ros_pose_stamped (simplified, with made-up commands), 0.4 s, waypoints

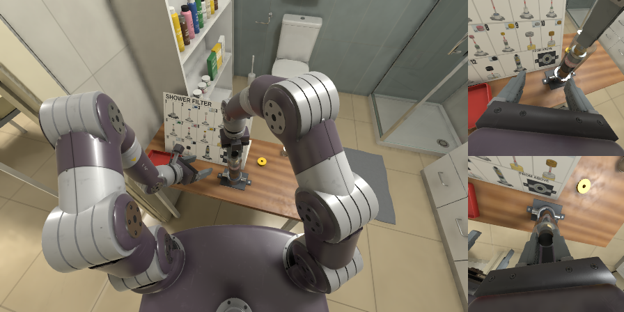R 427 -2 220, 0 0 -100, 15 -99 0, 29. L 395 128 186, 60 -51 -61, -65 -76 0, 78. Base. Head 0 56. Camera 14 0 816, 56 0 -83, 0 -100 0
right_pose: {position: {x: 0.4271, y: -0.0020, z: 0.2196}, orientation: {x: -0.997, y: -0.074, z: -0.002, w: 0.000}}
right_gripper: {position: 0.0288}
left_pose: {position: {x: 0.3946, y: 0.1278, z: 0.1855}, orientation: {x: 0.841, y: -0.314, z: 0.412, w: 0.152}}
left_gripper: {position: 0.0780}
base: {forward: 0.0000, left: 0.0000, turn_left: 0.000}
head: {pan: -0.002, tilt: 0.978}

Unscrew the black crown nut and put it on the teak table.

right_pose: {position: {x: 0.4261, y: -0.0014, z: 0.2197}, orientation: {x: -0.995, y: -0.097, z: -0.001, w: 0.000}}
right_gripper: {position: 0.0408}
left_pose: {position: {x: 0.3942, y: 0.1280, z: 0.1856}, orientation: {x: 0.841, y: -0.314, z: 0.413, w: 0.152}}
head: {pan: -0.001, tilt: 0.976}
